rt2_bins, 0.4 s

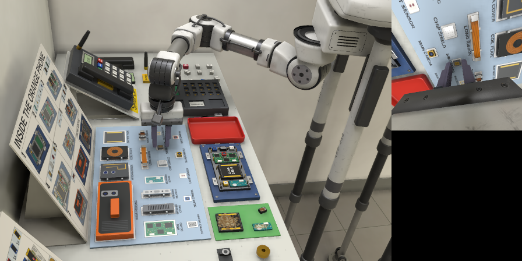R 650 200 27, 0 1 -100, 98 22 0, 24. Base. Camera 538 1168 777, 1 -81 -58, -100 -7 7

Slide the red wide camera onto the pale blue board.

0 91 134 139 128 128 128 209 128 128 128
